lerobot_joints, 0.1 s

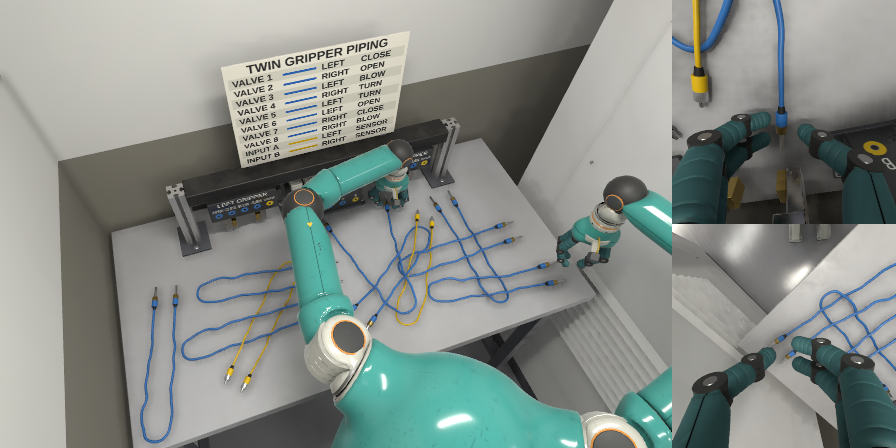R joints 135 69 -92 99 114 -91 -33, 498 -187 208, 0 -3 -100, 1 100 -3, 15, tips 0 -17 146, 12 15 146, -12 15 146. L joints 101 62 -74 75 86 -82 -31, 635 283 39, 12 5 -99, -39 92 0, 26, tips 0 22 145, 12 -21 147, -12 -21 147. Torso joints 405. Base. Camera -222 146 1128, 55 19 -82, 35 -94 2
{"right_j1.pos": 134.6, "right_j2.pos": 69.3, "right_j3.pos": -92.2, "right_j4.pos": 99.1, "right_j5.pos": 114.0, "right_j6.pos": -90.9, "right_j7.pos": -33.1, "right_grip.pos": 12, "right_thumb_x.pos": 0.0, "right_thumb_y.pos": -16.6, "right_thumb_z.pos": 145.8, "right_index_x.pos": 11.5, "right_index_y.pos": 15.4, "right_index_z.pos": 146.3, "right_middle_x.pos": -11.5, "right_middle_y.pos": 15.4, "right_middle_z.pos": 146.3, "left_j1.pos": 100.8, "left_j2.pos": 62.1, "left_j3.pos": -74.1, "left_j4.pos": 74.7, "left_j5.pos": 86.5, "left_j6.pos": -81.6, "left_j7.pos": -31.1, "left_grip.pos": 21, "left_thumb_x.pos": 0.0, "left_thumb_y.pos": 22.2, "left_thumb_z.pos": 145.4, "left_index_x.pos": 11.5, "left_index_y.pos": -20.8, "left_index_z.pos": 146.8, "left_middle_x.pos": -11.5, "left_middle_y.pos": -21.0, "left_middle_z.pos": 146.8, "t1.pos": 405.1, "forward.pos": 0.0, "left.pos": 0.0, "turn_left.pos": 0.0}

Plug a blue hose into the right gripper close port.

{"right_j1.pos": 134.6, "right_j2.pos": 69.3, "right_j3.pos": -92.2, "right_j4.pos": 99.0, "right_j5.pos": 114.0, "right_j6.pos": -90.9, "right_j7.pos": -33.1, "right_grip.pos": 12, "right_thumb_x.pos": 0.0, "right_thumb_y.pos": -16.5, "right_thumb_z.pos": 145.9, "right_index_x.pos": 11.5, "right_index_y.pos": 15.1, "right_index_z.pos": 146.0, "right_middle_x.pos": -11.5, "right_middle_y.pos": 15.1, "right_middle_z.pos": 146.0, "left_j1.pos": 100.3, "left_j2.pos": 60.6, "left_j3.pos": -72.9, "left_j4.pos": 70.1, "left_j5.pos": 90.5, "left_j6.pos": -83.4, "left_j7.pos": -33.5, "left_grip.pos": 16, "left_thumb_x.pos": 0.0, "left_thumb_y.pos": 18.1, "left_thumb_z.pos": 143.9, "left_index_x.pos": 11.5, "left_index_y.pos": -17.2, "left_index_z.pos": 145.3, "left_middle_x.pos": -11.5, "left_middle_y.pos": -17.3, "left_middle_z.pos": 145.3, "t1.pos": 405.1, "forward.pos": -0.1, "left.pos": 0.0, "turn_left.pos": 0.0}
